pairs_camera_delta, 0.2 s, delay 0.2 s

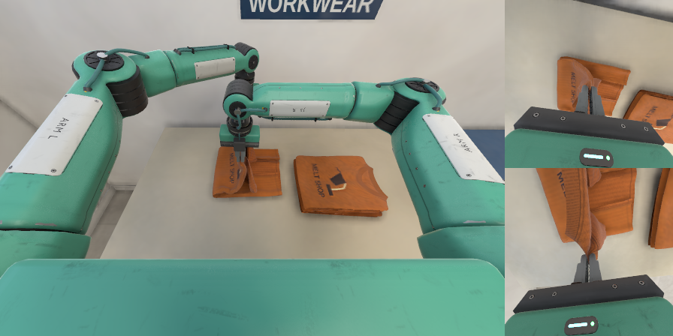R -40 -34 562, -4 61 79, 100 2 4, 4. L -34 -227 705, -5 60 80, 100 3 4, 5. Base. Head 0 53. Camera 668, 0 -60 -80

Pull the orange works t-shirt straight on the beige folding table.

R: position x=+2 y=+0 z=+0 rotation rx=+0.0 ry=-0.1 rz=+0.1 grip=-4 | L: position x=+2 y=+0 z=+0 rotation rx=+0.0 ry=-0.1 rz=+0.1 grip=+2 | base forward=+0 left=+18 turn_left=+0.0 | head pan=+0.0 tilt=-0.1
